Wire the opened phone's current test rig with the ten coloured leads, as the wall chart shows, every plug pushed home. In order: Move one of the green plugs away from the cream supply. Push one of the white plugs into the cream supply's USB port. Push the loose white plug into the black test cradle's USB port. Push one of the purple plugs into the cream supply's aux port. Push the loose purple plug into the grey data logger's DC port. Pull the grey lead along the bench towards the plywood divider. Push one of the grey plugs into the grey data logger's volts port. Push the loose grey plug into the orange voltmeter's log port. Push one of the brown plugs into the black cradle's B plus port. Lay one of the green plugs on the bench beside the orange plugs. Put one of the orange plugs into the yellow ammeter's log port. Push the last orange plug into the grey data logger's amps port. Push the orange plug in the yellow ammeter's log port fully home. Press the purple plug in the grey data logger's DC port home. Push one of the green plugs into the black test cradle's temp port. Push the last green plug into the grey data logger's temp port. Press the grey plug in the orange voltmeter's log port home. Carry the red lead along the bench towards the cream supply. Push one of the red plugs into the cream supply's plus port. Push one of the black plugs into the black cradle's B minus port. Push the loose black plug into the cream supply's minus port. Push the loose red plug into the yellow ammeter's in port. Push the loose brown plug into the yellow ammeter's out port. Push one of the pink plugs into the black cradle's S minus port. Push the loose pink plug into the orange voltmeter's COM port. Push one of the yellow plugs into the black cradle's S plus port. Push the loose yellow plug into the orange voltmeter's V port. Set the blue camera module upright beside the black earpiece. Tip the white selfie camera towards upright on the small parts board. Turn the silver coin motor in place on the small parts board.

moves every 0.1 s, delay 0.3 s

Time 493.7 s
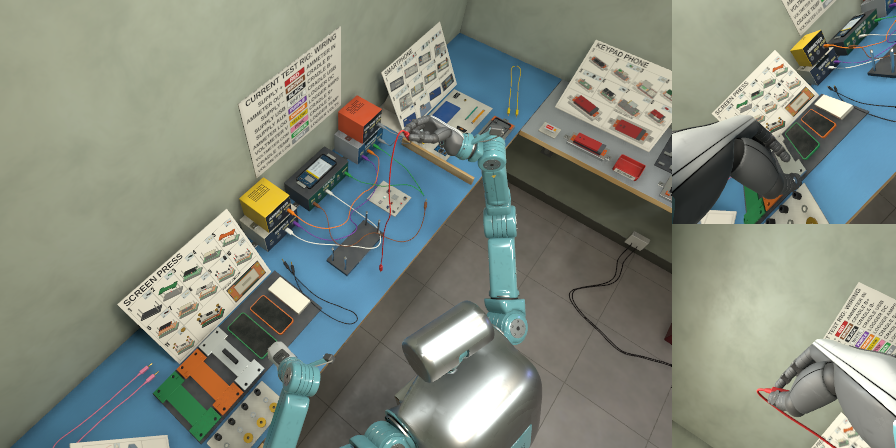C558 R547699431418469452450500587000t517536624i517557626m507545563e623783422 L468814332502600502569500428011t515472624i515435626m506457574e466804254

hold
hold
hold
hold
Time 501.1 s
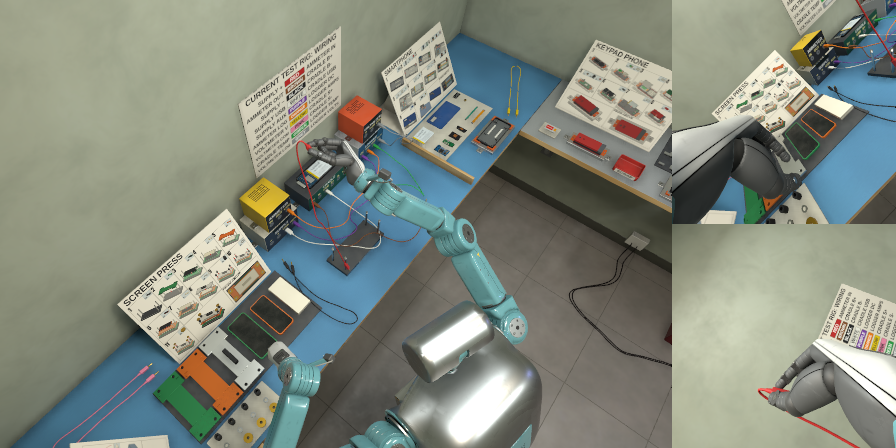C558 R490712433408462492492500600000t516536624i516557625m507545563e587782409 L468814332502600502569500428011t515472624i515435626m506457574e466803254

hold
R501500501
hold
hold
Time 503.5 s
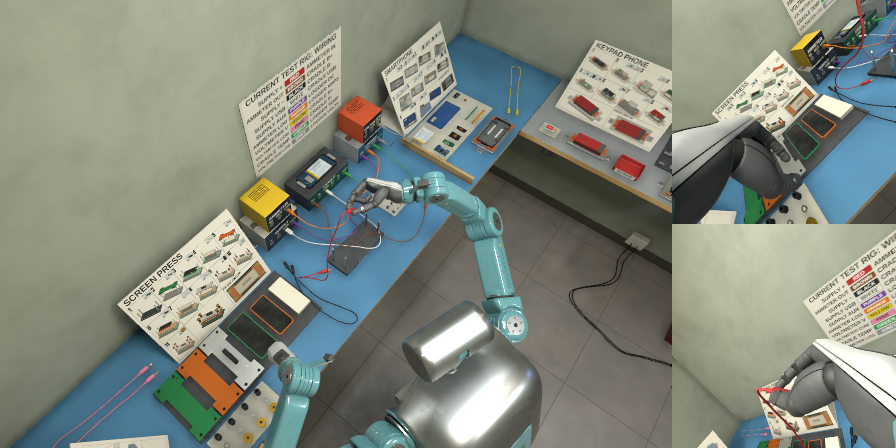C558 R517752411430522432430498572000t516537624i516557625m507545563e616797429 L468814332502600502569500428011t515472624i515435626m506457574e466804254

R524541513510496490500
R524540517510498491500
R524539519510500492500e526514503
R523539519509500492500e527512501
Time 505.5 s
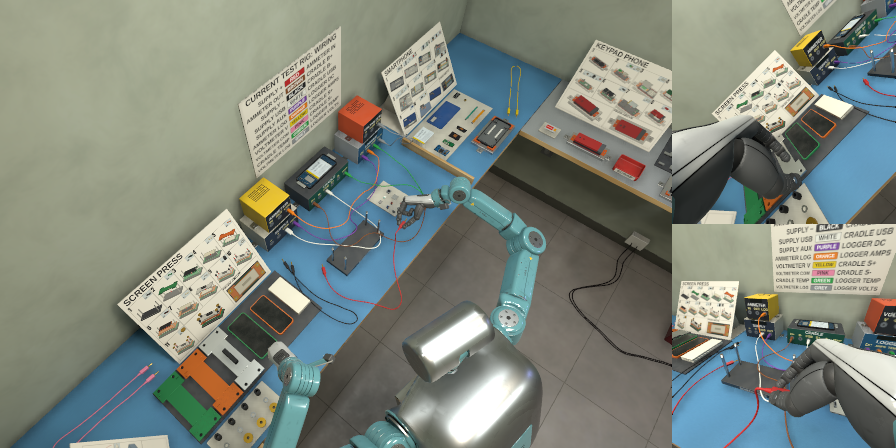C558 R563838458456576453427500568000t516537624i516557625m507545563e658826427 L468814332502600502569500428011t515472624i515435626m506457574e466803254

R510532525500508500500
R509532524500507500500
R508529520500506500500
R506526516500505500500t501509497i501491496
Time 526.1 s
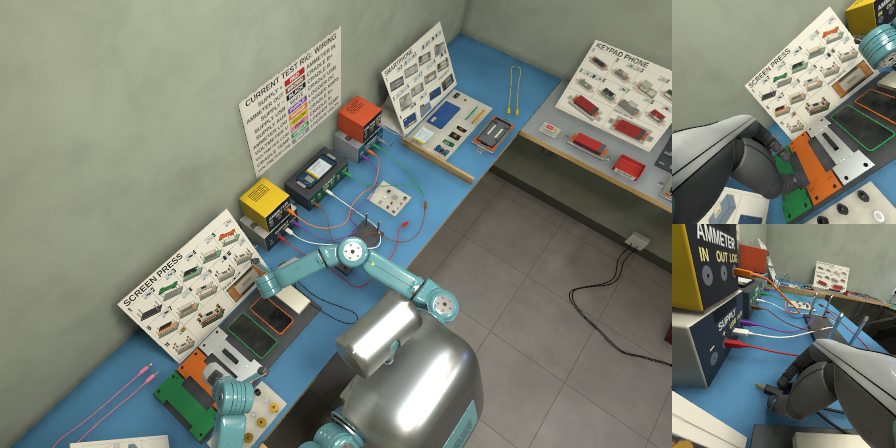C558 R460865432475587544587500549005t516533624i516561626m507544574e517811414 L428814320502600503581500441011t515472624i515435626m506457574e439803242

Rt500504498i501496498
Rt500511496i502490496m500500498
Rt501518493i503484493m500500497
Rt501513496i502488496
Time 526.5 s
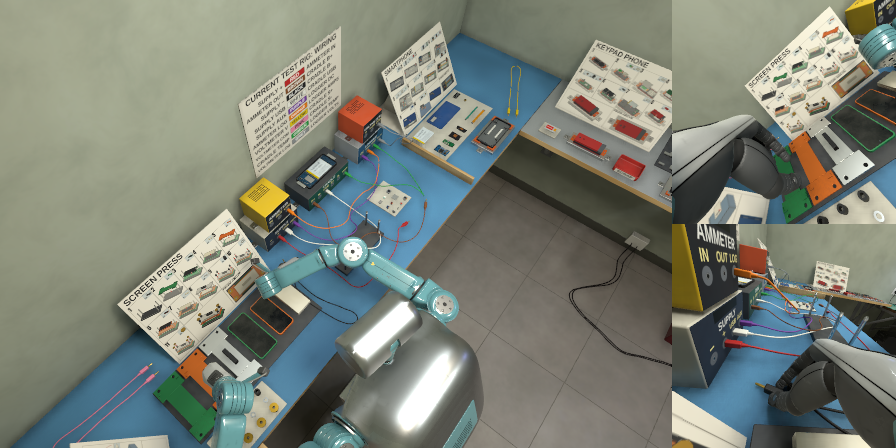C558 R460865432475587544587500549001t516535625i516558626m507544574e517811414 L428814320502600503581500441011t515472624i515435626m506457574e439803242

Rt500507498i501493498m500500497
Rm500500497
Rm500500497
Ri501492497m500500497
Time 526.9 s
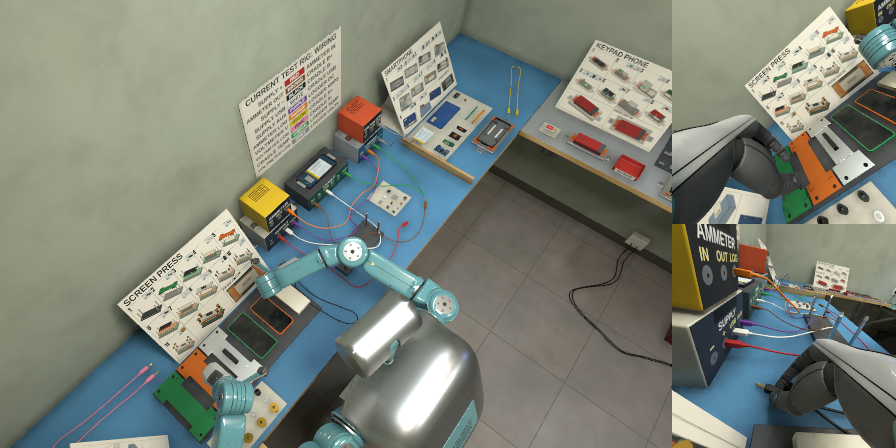C558 R460866432475587544587500549000t516537624i516557625m507544571e517811414 L428814320502600503581500441011t515472624i515435626m506457574e439803242

R501497501
R502492501m500500497e502489499
R505483501500499500500e505478499
R509475501501498501500e509470501
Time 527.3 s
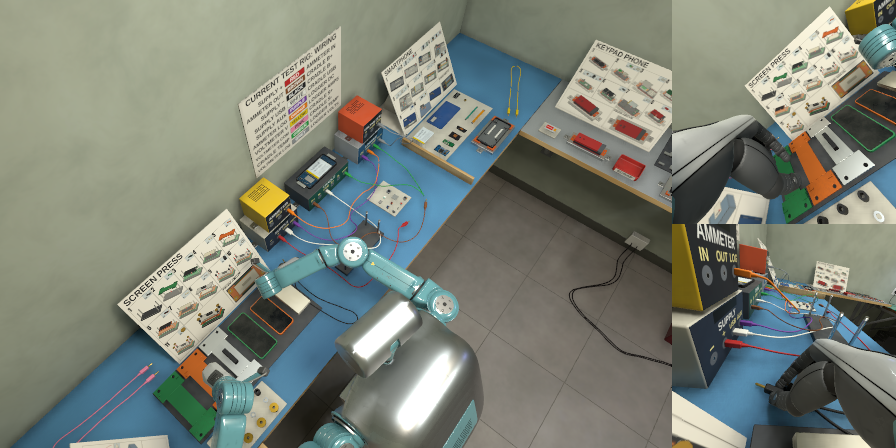C558 R460865432476587544587500549000t516536624i516557625m507544568e517811415 L428814320502600503581500441011t515472624i515435626m506457574e439803242

R516470502502498501500m500500497e517469508
R524465502503496502500t501508497e524464512
R530463504504496502500m500501498e531459511
R535463508505499503500t501510497i502490497e533463511
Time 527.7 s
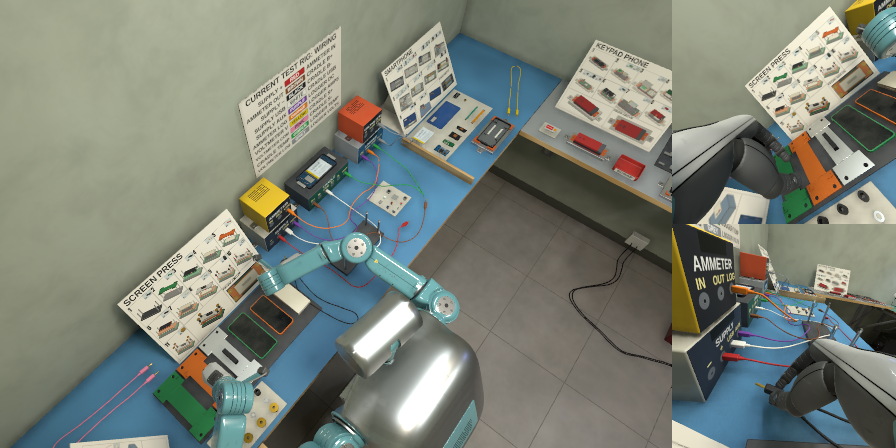C558 R464856433474586544586500551000t516536624i516557625m507544565e521800416 L428814320502600503581500441011t515472624i515435626m506457574e439803242

R535469516505503502500t501512496i502488496e534473513
R534476525504507501500t501514495i502487495e529477508
R533481531504510502500t501515495i502485494e527481507
R533485534504512502500t501513496i502487495
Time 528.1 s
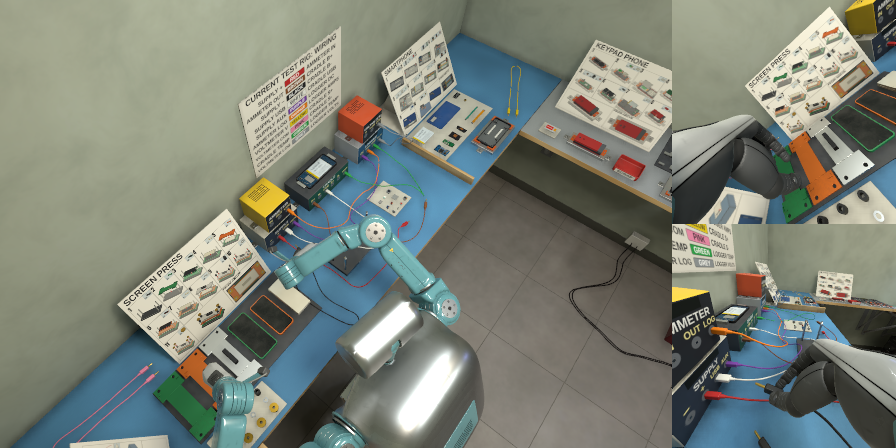C558 R478841437469581550585500553000t516536624i516557625m507545563e535785421 L428814320502600503581500441011t515472624i515435626m506457574e439804242

R531492539503509501500t501512496i502489496m500500499
R528499543t501507498i501493498
R526506544500499500500
R524512544499494500500
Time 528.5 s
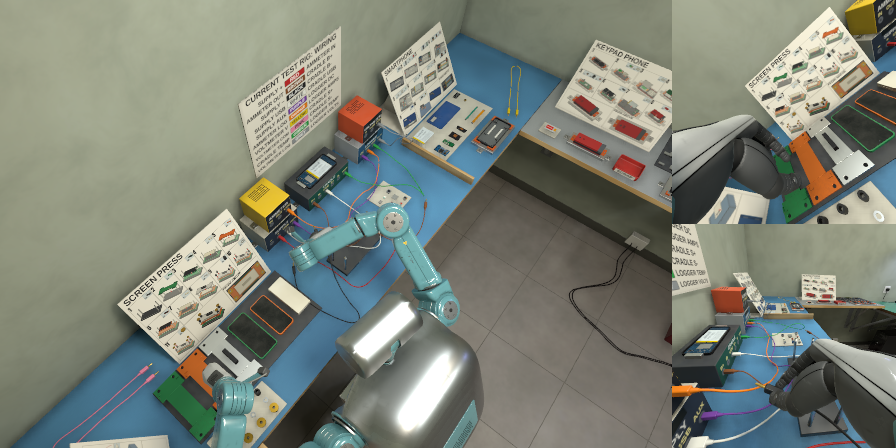C558 R492834451475578558591500540000t516536624i516557625m507545563e547780426 L428814320502600503581500441011t515472624i515435626m506457574e439803242

R519517544499490499500t501508498i501491497
R515520542499487499500t501510497i502490496e533521522
R510523538498485498500t501512496i502488495e531531524
R505524535497485498500t501514495i502487495e527533521
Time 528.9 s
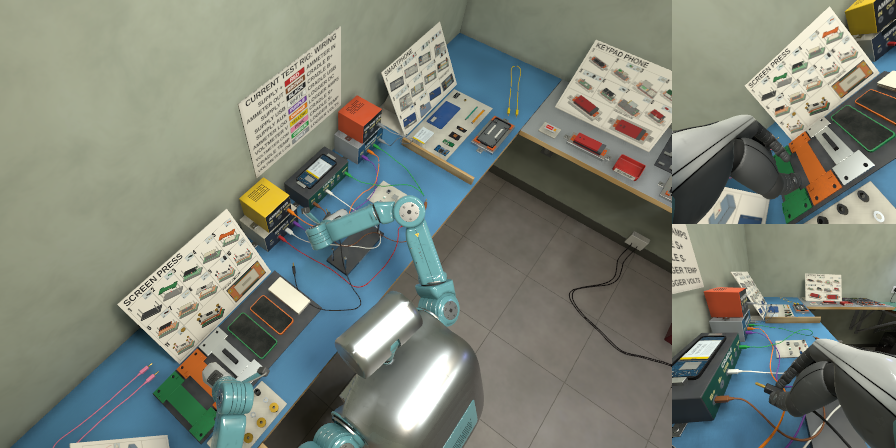C558 R502839470471578555588500547000t516536624i516558626m507545562e561784435 L428814320502600503581500441011t515472624i515435626m506457574e439803242

R501524531497484498500t502516494i503485494e521528515
R497525528497484498500t502517494i503484494e518526512
R494523526498486498500
R490519523499490499500
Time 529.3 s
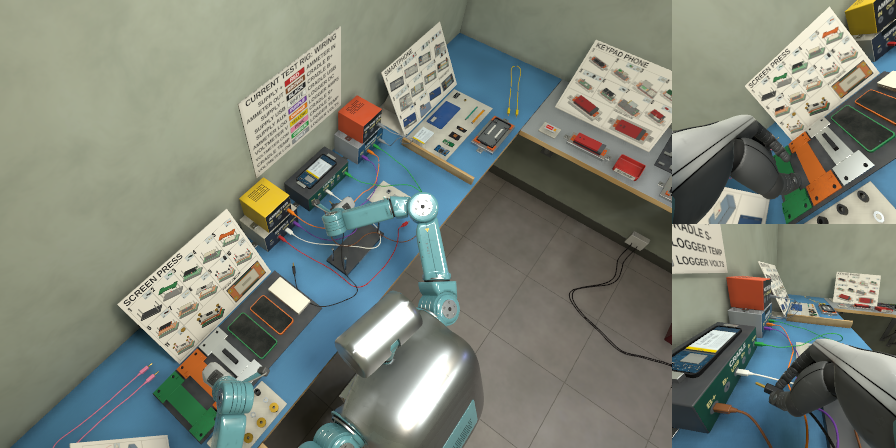C558 R504849485463582544576500565000t516537624i516557625m507545562e573796443 L428814320502600503581500441011t515472624i515435626m506457574e439804242

R488514517499494499500i502483493
R487510512
R491505507
Rt501511496i502488496
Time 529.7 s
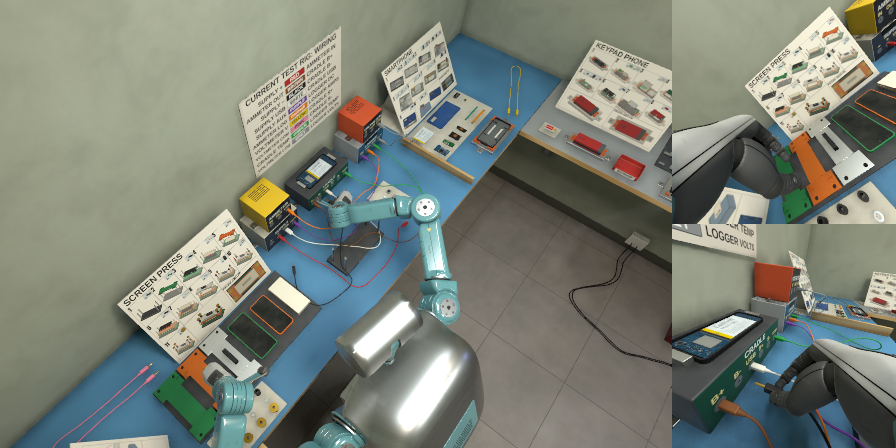C558 R501857494459584535565500576000t516537624i516557625m507545562e573802446 L428814320502600503581500441011t515472624i515435626m506457574e439803242

R499500501t501506498i501493498
hold
Rt501507498
hold
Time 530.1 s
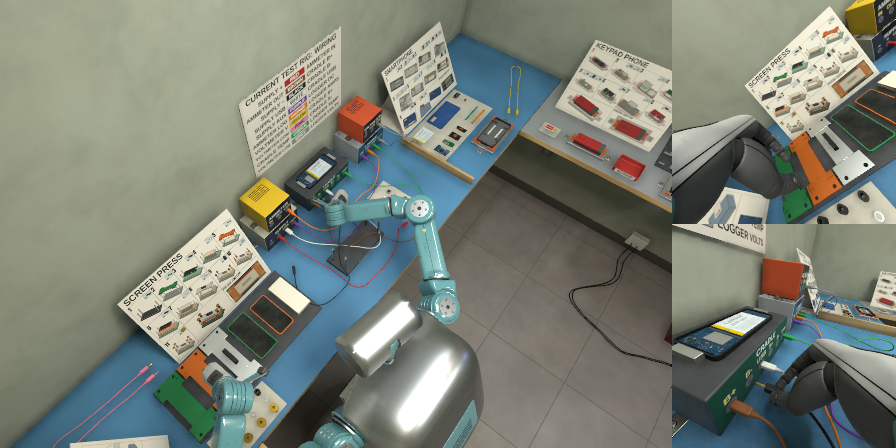C558 R498859496459584535565500576000t516537624i516558625m507545562e571803446 L428814320502600503581500441011t515472624i515435626m506457574e439803242

R500500499
hold
R500500500
hold
hold
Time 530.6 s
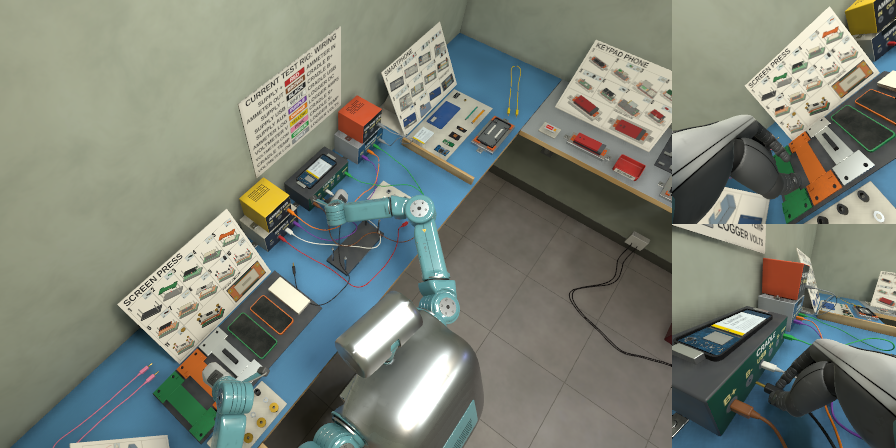C558 R498859496459584535565500576000t516536624i516558625m507545562e571803446 L428814320502600503581500441011t515472624i515435626m506457574e439803242

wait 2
R499501502
R497501503
R496501503
R497500503
R497500503
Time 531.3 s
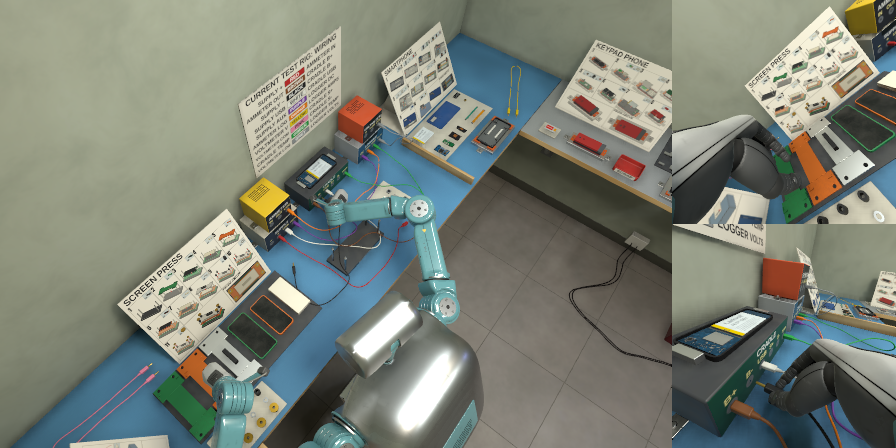C558 R498859496459584535565500576000t516536624i516558625m507545562e570803446 L428814320502600503581500441011t515472624i515435626m506457574e439803242

R497500502
R496500503
R497500503
hold
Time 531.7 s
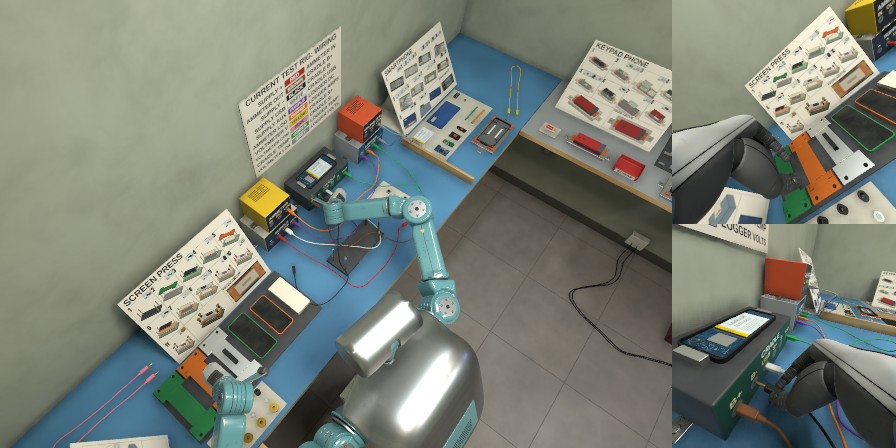C558 R496859498459584535565500576000t516536624i516558625m507545562e569804445 L428814320502600503581500441011t515472624i515435626m506457574e439803242

hold
R499499500502500503500
R499498500504500505500
R498499501t501508497i502491497
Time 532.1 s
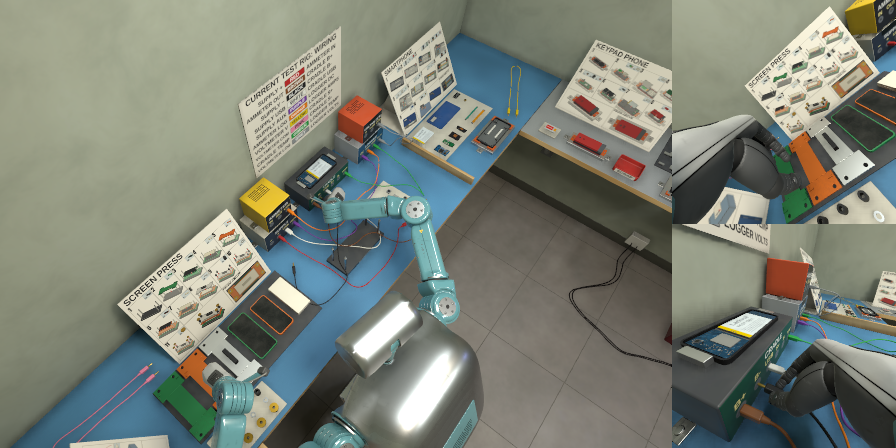C558 R496859498459584536565500576000t516536624i516558625m507545562e568804445 L428814320502600503581500441011t515472624i515435626m506457574e439803242

R497500502t501510497i502490496
R496500502t501512496i502488495
R497500502t502514496i502486495
R497500501t503515495i502485495
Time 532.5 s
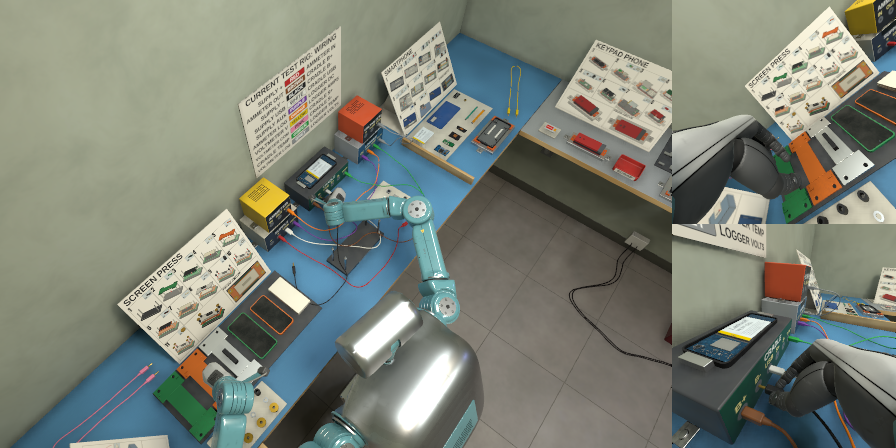C558 R495859498455581538565500576000t515536624i516557625m507545562e569804446 L428814320502600503581500441011t515472624i515435626m506457574e439803242

Rt504517494i503483494
Ri503483493
hold
hold
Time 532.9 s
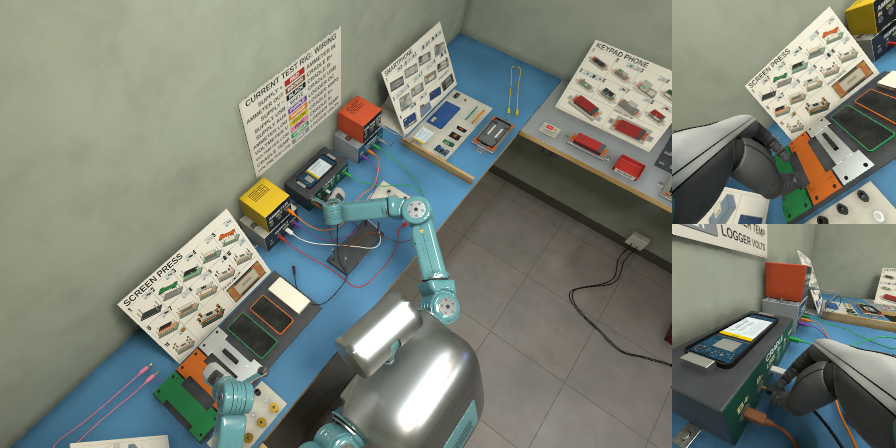C558 R495859499455581538565500576000t515537624i516557625m507545562e568804446 L428814320502600503581500441011t515472624i515435626m506457574e439803242

hold
hold
R497501501
hold
R497500502
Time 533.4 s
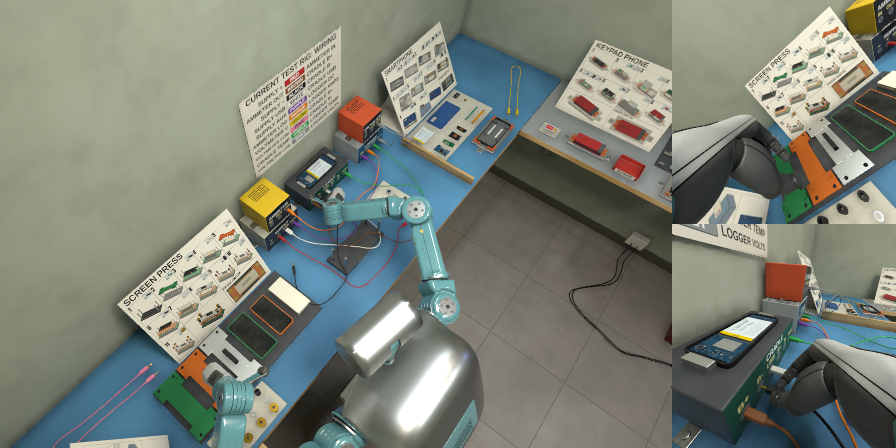C558 R495859499456581538565500576000t515537624i516557625m507545562e568804446 L428814320502600503581500441011t515472624i515435626m506457574e439803242

R498500501
hold
hold
R496501502t504523490i504477489m500500501
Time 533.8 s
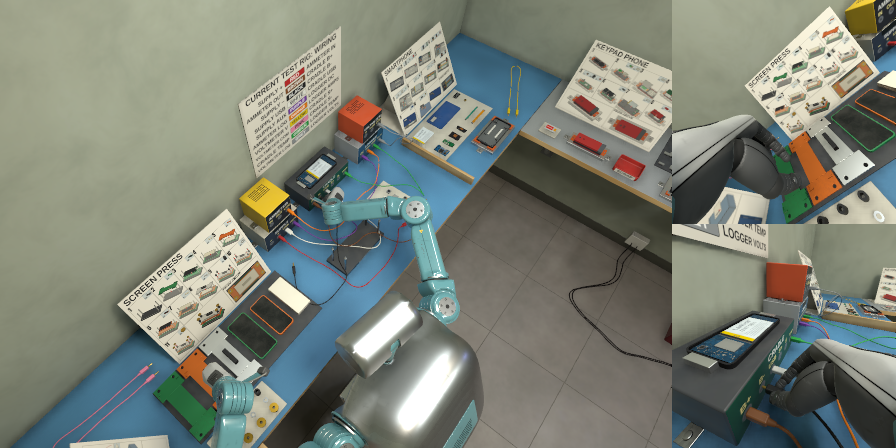C558 R494858499455581538565500576000t516537624i516557625m507545562e568804446 L428814320502600503581500441011t515472624i515435626m506457574e439803242

R494501503t505525489i505476488
R493501503t505525489
R492501504i504475488
R491501505
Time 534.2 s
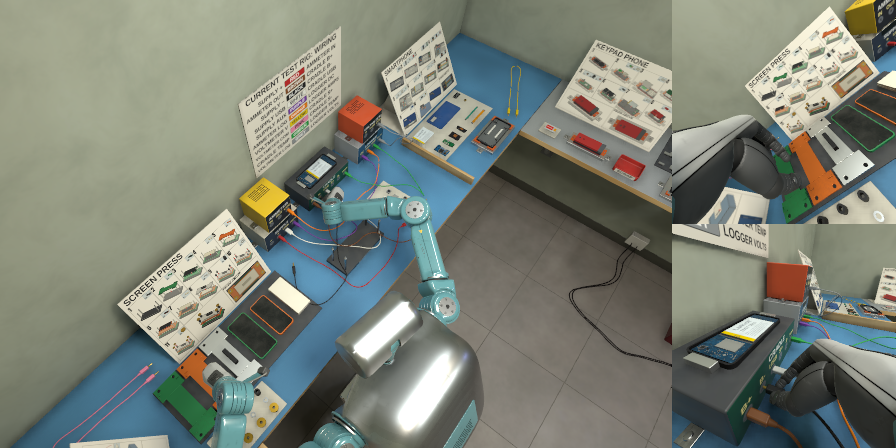C558 R494859500456581538565500576000t515538624i517557625m507545563e567805445 L428814320502600503581500441011t515472624i515435626m506457574e439803242

R490501505
hold
hold
hold
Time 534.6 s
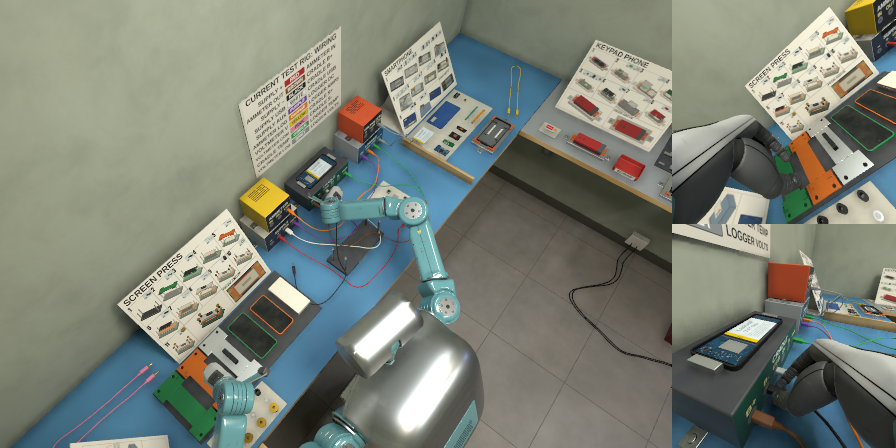C558 R492859501456581538565500576000t513538623i516557625m507545563e565805445 L429814320502600503581500441011t515472624i515435626m506457574e439803242

R498501501t506518493i503481492
R502500500t502506498i501493498
R502500500t500499500i500501500
R501499500t499499500
R503495497t500499500i500502500
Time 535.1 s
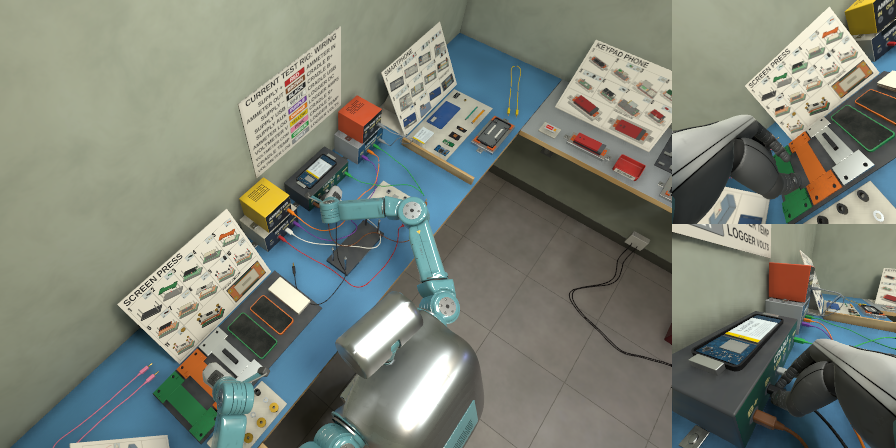C558 R493859500455581538565500576000t514537624i516558625m507545563e566805445 L428814320502600503581500441011t515472624i515435626m506457574e439803242

R507488493t500499500i500502500
R512480486500501500500t500494500i499506500m500499502
R515474479500504500500t501494500i500505500m500501504
R517471469499507499500t501494500i499504500m500500505
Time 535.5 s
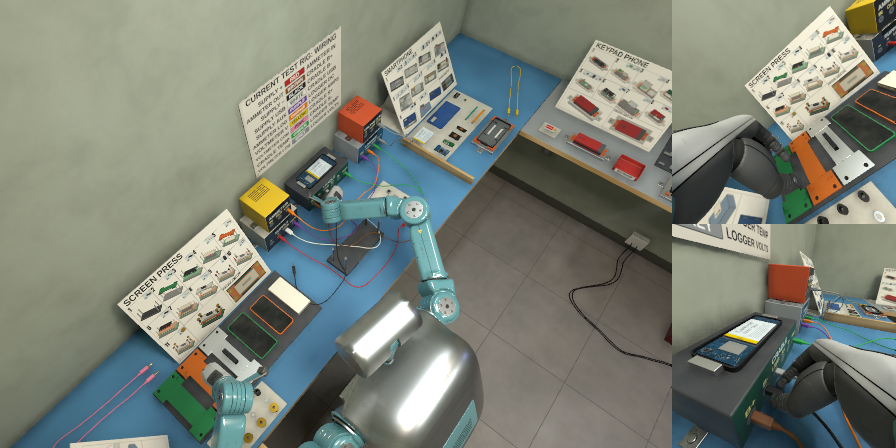C558 R494856499455581538565500576002t514535624i516560625m507545563e568804445 L428814320502600503581500441011t515472624i515435626m506457574e439803242

R516471461499509498500i500501500m500500503e506479493
R508472454499509499500m500497505
R499474449499509499500m499498505
R489477446499509499500
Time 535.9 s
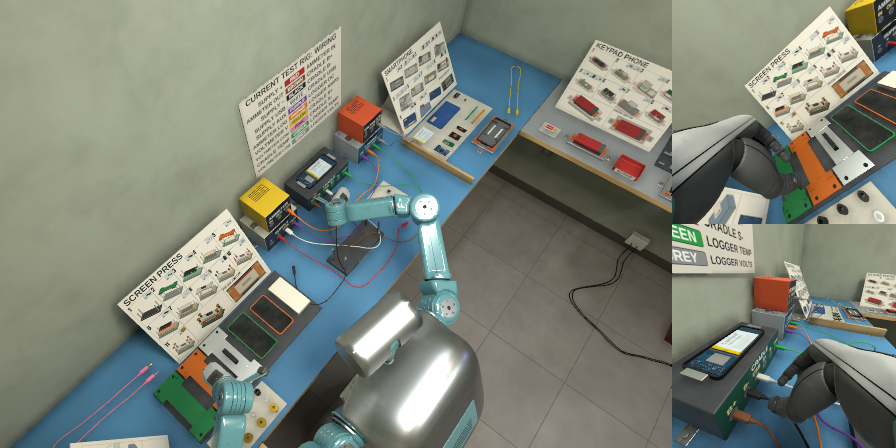C558 R502843485460581542572500569011t514529624i515565625m507545568e574797444 L428814320502600503581500441011t515472624i515435626m506457574e439803242

R481481444499509499500t501500501e462478482
R476487443499508499500m500501502e455474474
R473493444499508499500e453472466
R471501447498509498500e450481464
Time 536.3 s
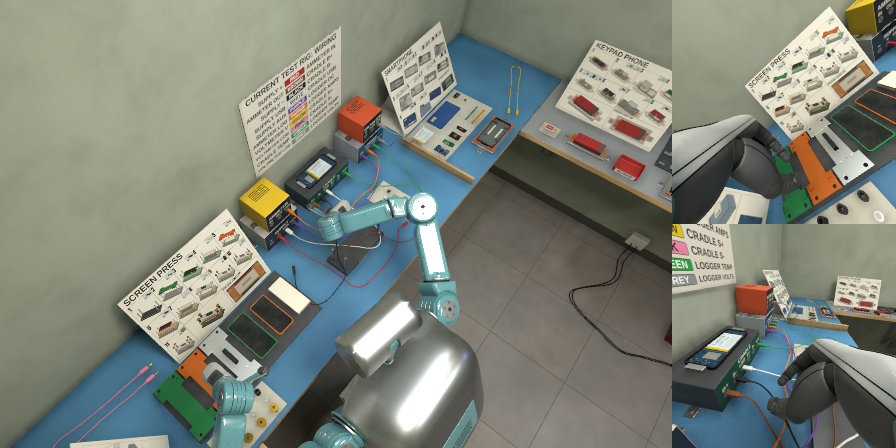C558 R498835465465581546579500561011t514528624i515565625m506543572e564788439 L428814320502600503581500441011t515472624i515435626m506457574e439803242

R470507450498510498500e449489462
R470513452498509499500m500500501e451499464
R470518456498508499500e455510469
R471526462497507499500e459519474
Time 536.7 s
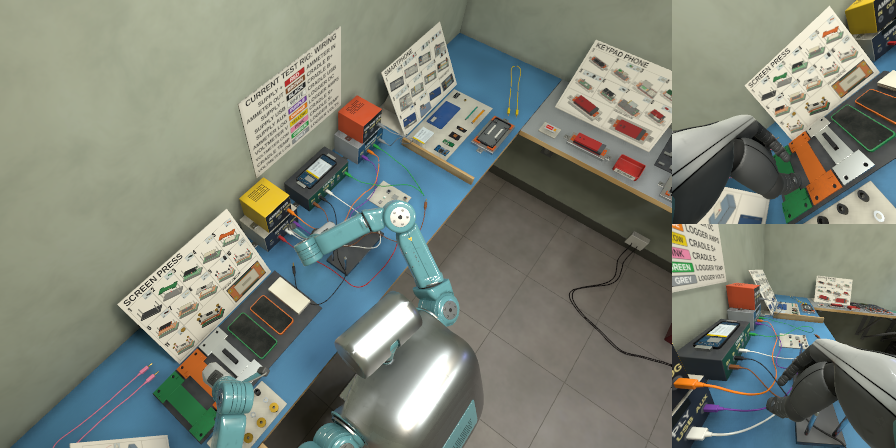C558 R484835440473583549588499548011t515529625i515565625m506543574e543780424 L428814320502600503581500441011t515472624i515435626m506457574e439803242

R474531468497505499500e465525480
R478532474497504499500e470531487
R481531479497503499500e476536493
R486525486498502500500e484531498
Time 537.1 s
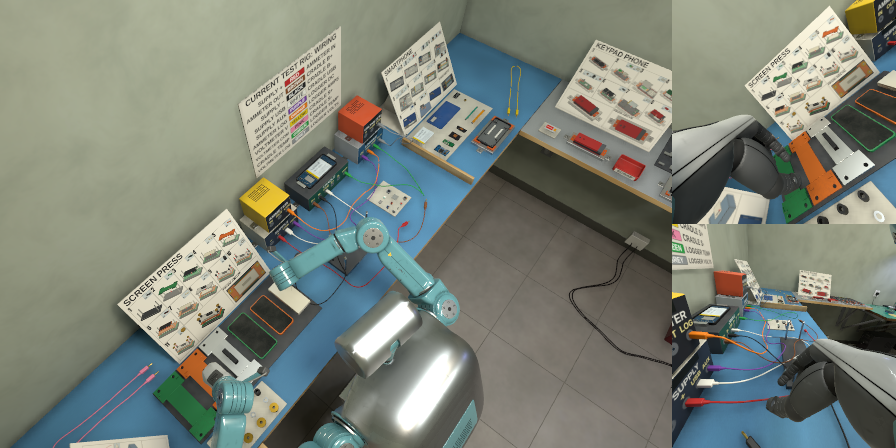C558 R473846425479585548592500540011t515529625i515565625m506543574e525787412 L428814320502600503581500441011t515472624i515435626m506457574e439804242

R491517491499501500500
R495509496
hold
hold
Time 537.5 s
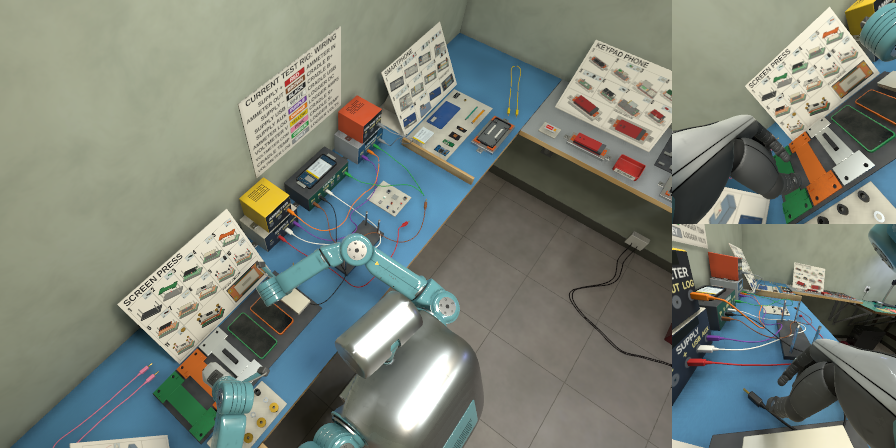C558 R468855419482586547593500537011t515529625i515565625m506543574e517799410 L428814320502600503581500441011t515472624i515435626m506457574e439803242

hold
R499504505499502500500
R498508511499504500500
R497512516500506500500
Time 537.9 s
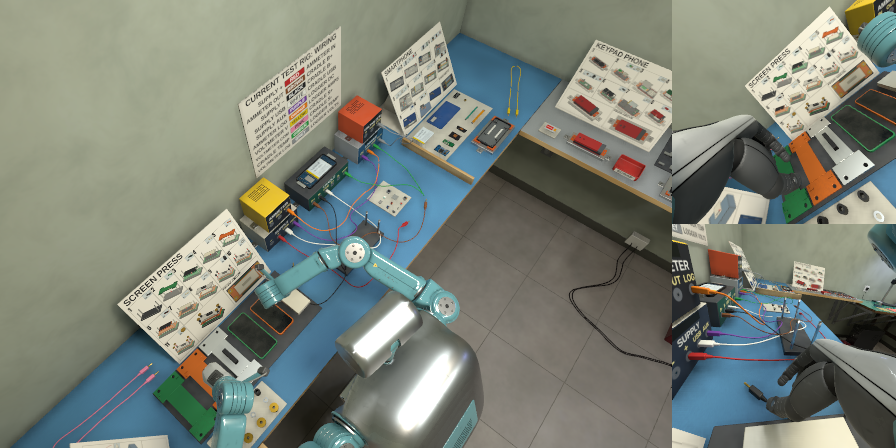C558 R468856419481586547593500537011t515529625i515565625m506543574e517800409 L428814320502600503581500441011t515472624i515435626m506457574e439803242

R496514517501506500500e496517502
R497515514500504500500e497518504
R499514509500502500500e499514504
R500511505e499510503
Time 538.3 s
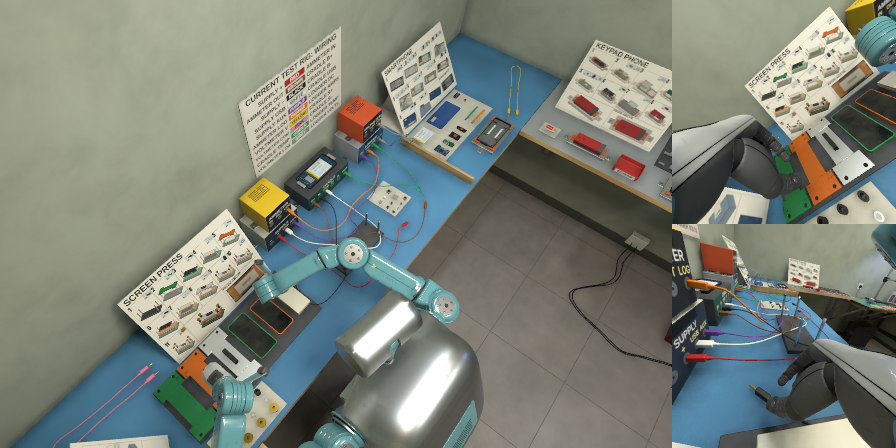C558 R467860425485587548595500530011t515529625i515565625m506543574e515805410 L428814320502600503581500441011t515472624i515435626m506457574e439803242

R499509502e500508502
R499506501
hold
hold
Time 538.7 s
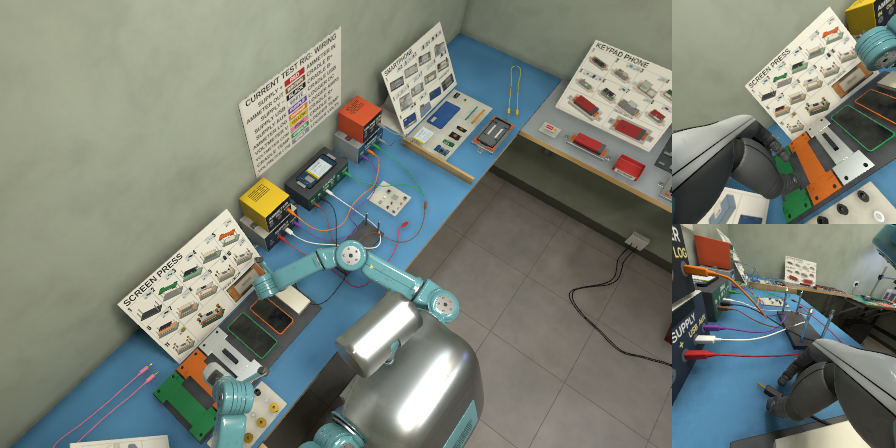C558 R466865428486587548596500528011t515529625i515565625m506543574e515810411 L428814320502600503581500441011t515472624i515435626m506457574e439803242

R500501501
Rt499503500i500497500
Rt499506500i500495500
hold
Rt499507499i500495500
Rt499507499i500495500
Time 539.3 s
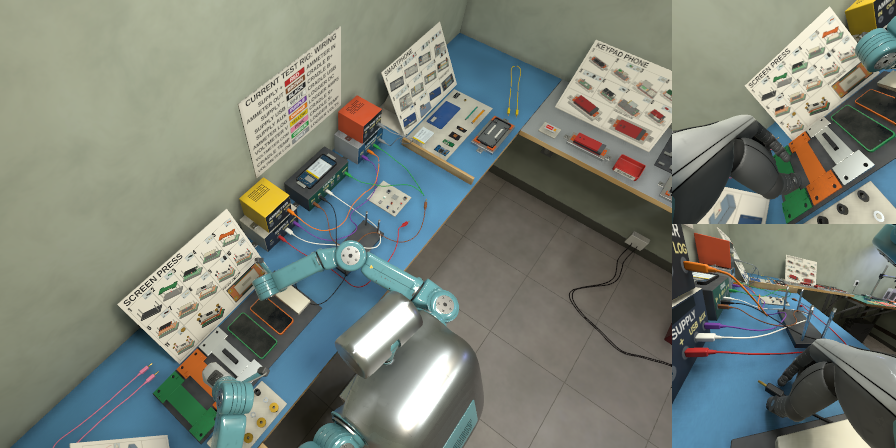C558 R466865428486587548596500528008t516530625i515563625m506543574e515810411 L428814320502600503581500441011t515472624i515435626m506457574e439803242

Rt499506499i500495500
Rt499501499i500498499
Rt500507497i501492497m500500499
Rt501514495i503486495m500500497
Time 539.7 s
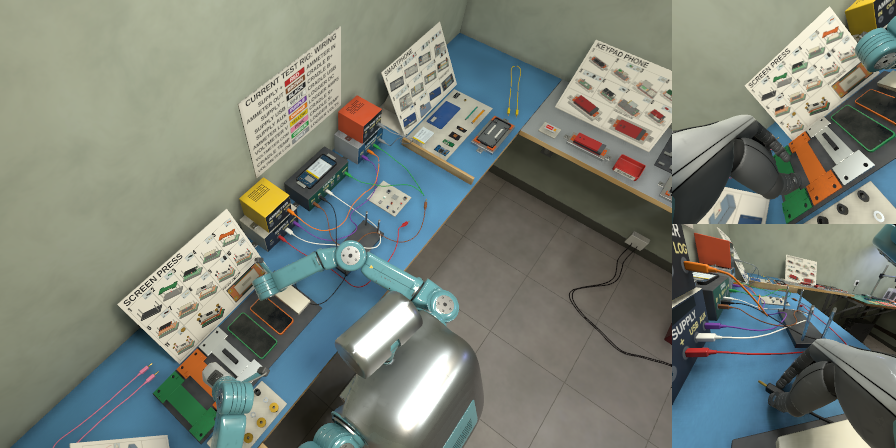C558 R466865428486587548596500528001t516535625i516559626m506543574e515810411 L428814320502600503581500441011t515472624i515435626m506457574e439803242

Rt501519493i503483493
Rt501513496i502489496m500500497
Rt500508498i501494498m500500497
Ri501494498m500500497
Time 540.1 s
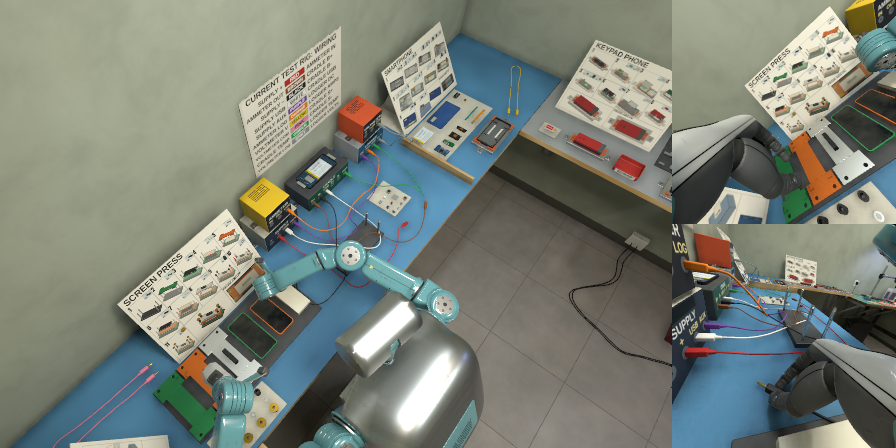C558 R466866428486587548596500528000t516536624i516557625m506543572e515810411 L428814320502600503581500441011t515472624i515435626m506457574e439803242

Rm500500497
R500499500m500500497
R501494501500497500500
R501489504501493500500m500500497
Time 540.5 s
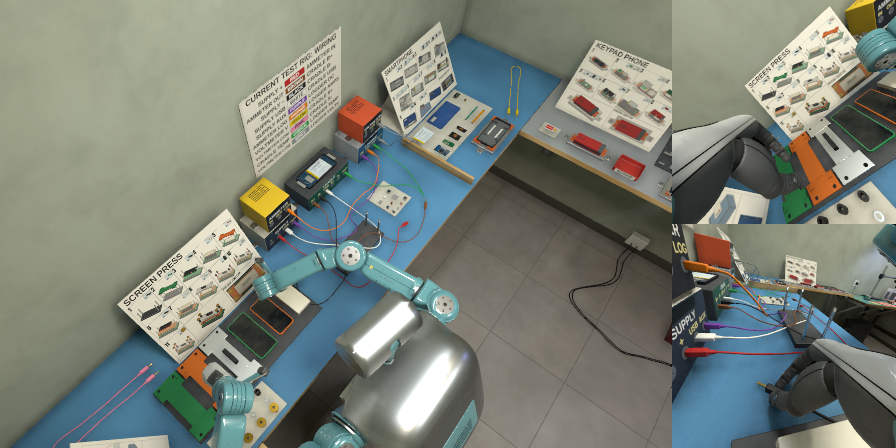C558 R466866428486587548596500528000t516536624i516558625m506544568e515810411 L428814320502600503581500441011t515472624i515435626m506457574e439803242

R499485508502487501500e511489513
R496485513502481501500m500500497
R494488516501477501500i501492497
R493491518501475501500t501508497m500501498
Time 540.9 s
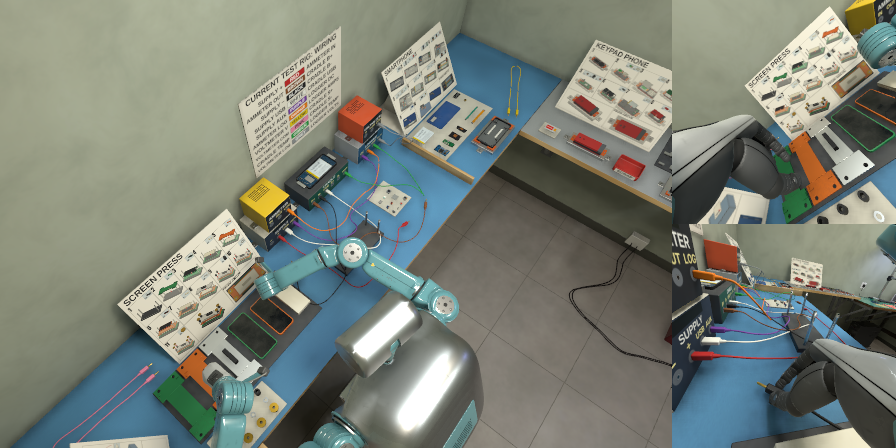C558 R466862429481586548593500538000t515536624i516558625m506544566e517807414 L428814320502600503581500441011t515472624i515435626m506457574e439803242

R493493518501475501500
R492495519501477501500i501493498m500501499
R489499519501481501500t501507498
R486502519501486501500
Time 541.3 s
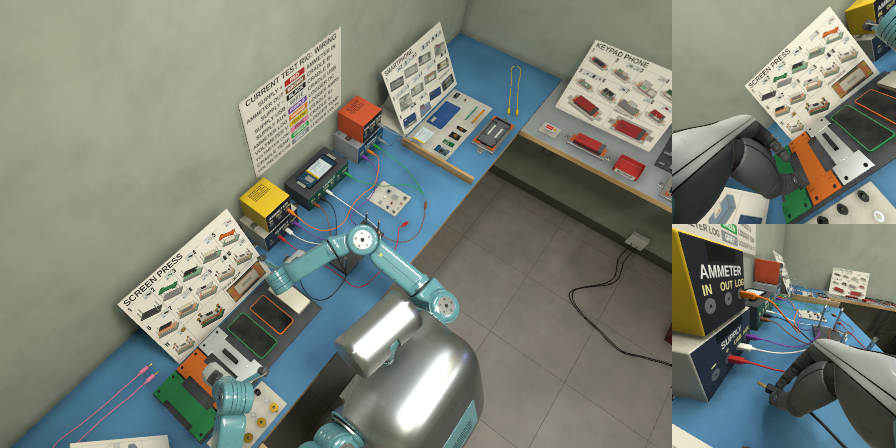C558 R462857436464585539574500568000t516536624i516557625m507545563e526801422 L428814320502600503581500441011t515472624i515435626m506457574e439803242

R486505515t501508498i501491497
R489506510500498501500t502510497i502490496
R494504505t501508498i501492497
Rt501507498i501493498
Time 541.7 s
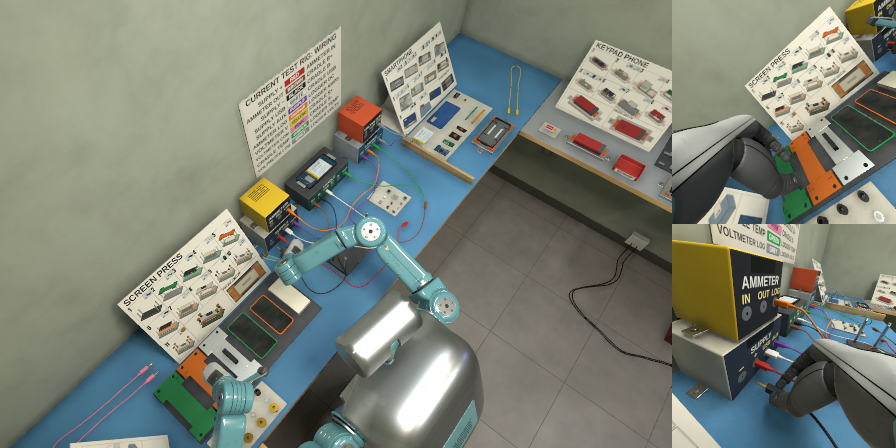C558 R456858444456584532558500581000t516536624i516558625m507545563e530801426 L428814320502600503581500441011t515472624i515435626m506457574e439803242

hold
hold
hold
R498501502500502500500
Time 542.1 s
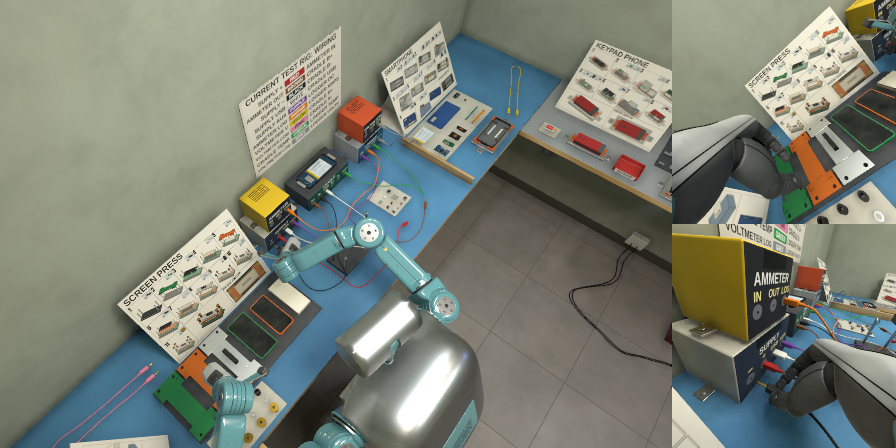C558 R455859445455584532558500581000t516536624i516558625m507545563e529802426 L428814320502600503581500441011t515472624i515435626m506457574e439803242

R495502504500504500500
R494502504
R496501503
R497500503
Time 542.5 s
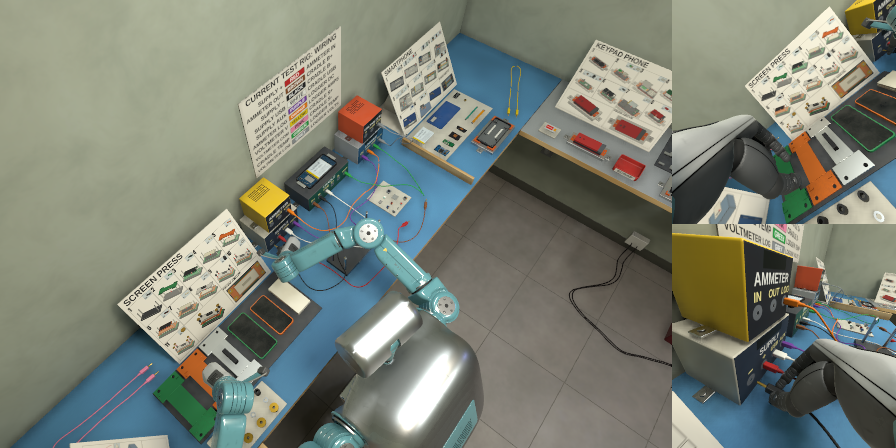C558 R455859446456584533560500580000t516536624i516558625m507545563e528803425 L428814320502600503581500441011t515472624i515435626m506457574e439803242

R497499503
R496499503
R497500502
hold
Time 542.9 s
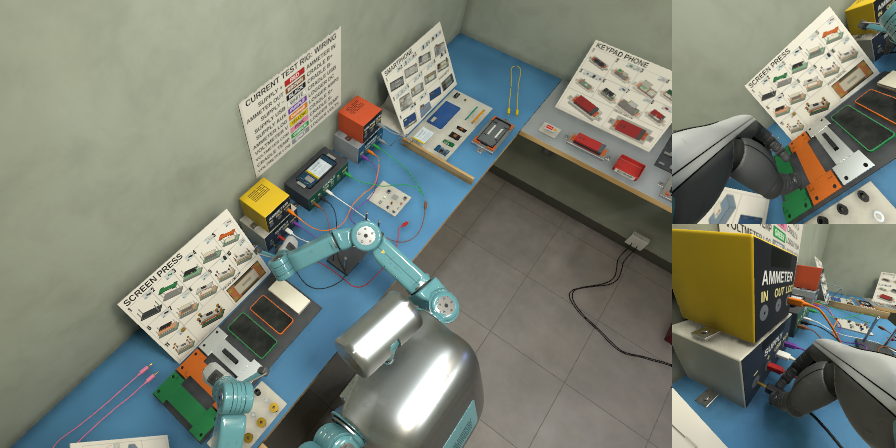C558 R453859447457584533561500579000t516536624i516558625m507545563e527804424 L428814320502600503581500441011t515472624i515435626m506457574e439803242

R499500501
hold
hold
R499500499502503502500t502510497i502490496
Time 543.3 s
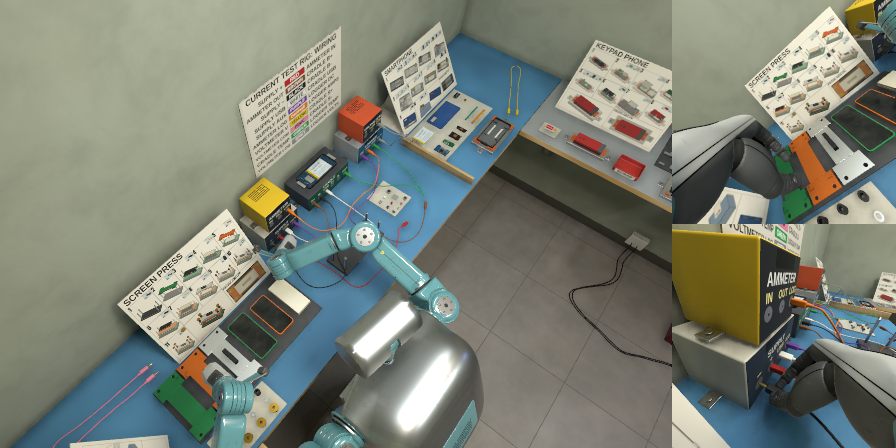C558 R452859448457584533561500579000t516536624i516558625m507545563e526804424 L428814320502600503581500441011t515472624i515435626m506457574e439803242

R498499499503505504500t502512496i502488495
R498499500503504503500t502514496i502486495
R498500502t503516494i503485494
R497501502t503517494i503484494
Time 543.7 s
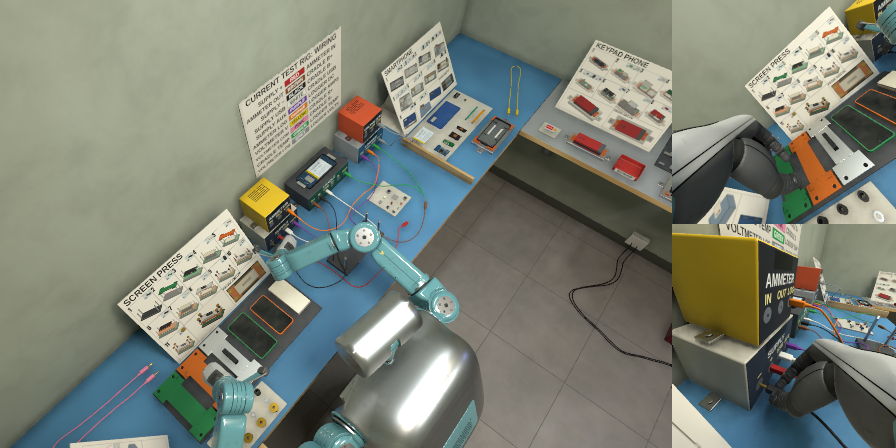C558 R452859448456582537564500577000t516536624i516557625m507545563e525804423 L428814320502600503581500441011t515472624i515435626m506457574e439803242

R497501502i503483493
R497500502
hold
hold
